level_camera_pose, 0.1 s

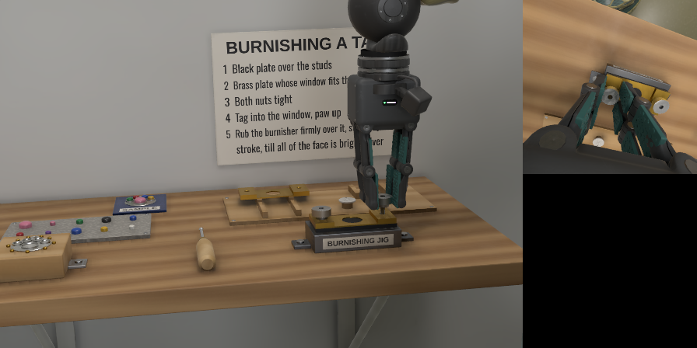R 146 268 962, -1 100 0, -99 -1 -13, 22. Camera 334, -1 24 97, 100 3 0
R536567491499600500401499487022

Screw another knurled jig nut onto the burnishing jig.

R536568490499600500401499487012
